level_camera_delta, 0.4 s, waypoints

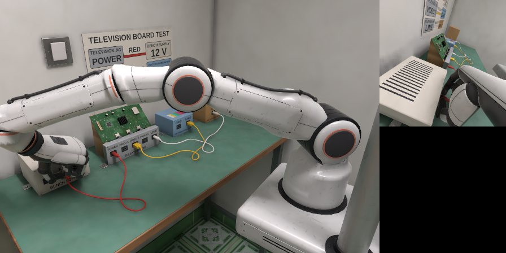R -373 473 674, -18 96 20, 73 0 68, 0, tips 23 52 155, 25 83 157, 9 64 89, -14 61 79, -31 60 72. Base. Camera 508, 0 41 91, 100 0 0

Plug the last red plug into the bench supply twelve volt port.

R500499500500500500508t501493500i499505500m499499515r500496511l500497508 B500500500
